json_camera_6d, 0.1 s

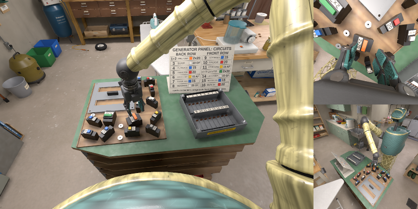R -109 20 716, 1 67 74, 87 -36 32, 54. Base. Head -1 48. Camera 1568, 0 -67 -74
{"arm": {"position": [-0.109, 0.020, 0.716], "rotation": [-0.486, -0.644, 0.590, 0.874, -0.364, 0.322], "gripper": 0.054}, "base": [0.000, 0.000, 0.000], "head": [-0.019, 0.839]}

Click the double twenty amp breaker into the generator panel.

{"arm": {"position": [-0.109, 0.024, 0.720], "rotation": [-0.486, -0.646, 0.588, 0.874, -0.364, 0.323], "gripper": 0.054}, "base": [0.000, 0.000, 0.000], "head": [-0.018, 0.838]}
